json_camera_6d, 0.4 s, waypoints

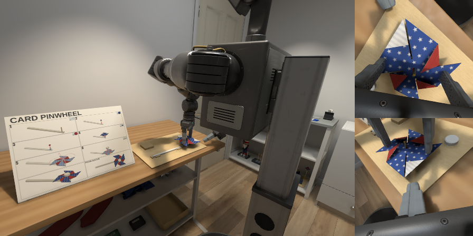R 174 138 1021, -84 54 6, -12 -29 95, 0. L 60 127 1000, -6 96 28, -40 24 -88, 100. Base. Camera 458, 5 -96 -29
{"right": {"position": [0.174, 0.138, 1.021], "rotation": [-0.526, -0.792, -0.310, -0.120, -0.291, 0.949], "gripper": 0.000}, "left": {"position": [0.060, 0.127, 1.000], "rotation": [0.914, 0.162, -0.372, -0.402, 0.236, -0.885], "gripper": 0.100}, "base": [0.000, 0.000, 0.000]}

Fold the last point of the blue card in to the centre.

{"right": {"position": [0.147, 0.147, 1.017], "rotation": [-0.527, -0.792, -0.309, -0.120, -0.291, 0.949], "gripper": 0.000}, "left": {"position": [0.059, 0.130, 1.000], "rotation": [0.891, 0.173, -0.419, -0.450, 0.228, -0.863], "gripper": 0.100}, "base": [0.000, 0.000, 0.000]}
